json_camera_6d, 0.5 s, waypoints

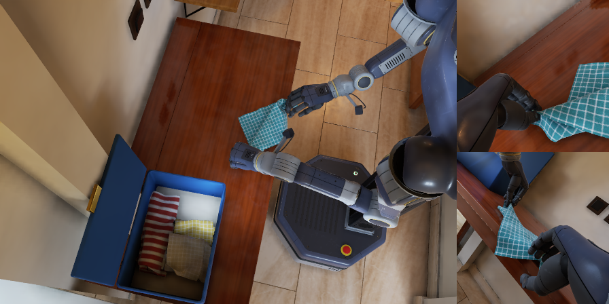R 232 -131 1374, -52 45 72, -80 2 -60, 36, tips 15 21 125, 21 72 125, 4 73 125, -12 73 122, -28 75 109. L 45 12 1293, -7 17 98, 89 45 -2, 0, tips 13 -41 125, 21 -51 126, 4 -49 126, -12 -47 122, -28 -49 109. Base. Camera 1233, 2 -37 -93
{"right": {"position": [0.232, -0.131, 1.374], "rotation": [0.285, 0.893, -0.349, -0.802, 0.022, -0.597], "gripper": 0.036, "thumb": [0.015, 0.021, 0.125], "index": [0.021, 0.072, 0.125], "middle": [0.004, 0.073, 0.125], "ring": [-0.012, 0.073, 0.122], "little": [-0.028, 0.075, 0.109]}, "left": {"position": [0.045, 0.012, 1.293], "rotation": [0.442, -0.879, 0.178, 0.895, 0.446, -0.015], "gripper": 0.000, "thumb": [0.013, -0.041, 0.125], "index": [0.021, -0.051, 0.126], "middle": [0.004, -0.049, 0.126], "ring": [-0.012, -0.047, 0.122], "little": [-0.028, -0.049, 0.109]}, "base": [0.000, 0.000, 0.000]}

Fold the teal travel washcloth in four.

{"right": {"position": [0.232, -0.131, 1.374], "rotation": [0.285, 0.893, -0.350, -0.802, 0.022, -0.597], "gripper": 0.036, "thumb": [0.015, 0.021, 0.124], "index": [0.021, 0.073, 0.125], "middle": [0.004, 0.073, 0.125], "ring": [-0.013, 0.073, 0.122], "little": [-0.027, 0.075, 0.109]}, "left": {"position": [0.026, 0.018, 1.290], "rotation": [0.428, -0.886, 0.180, 0.901, 0.433, -0.011], "gripper": 0.000, "thumb": [0.019, -0.075, 0.108], "index": [0.019, -0.032, 0.117], "middle": [0.005, -0.038, 0.121], "ring": [-0.012, -0.048, 0.122], "little": [-0.028, -0.050, 0.109]}, "base": [0.000, 0.000, 0.000]}
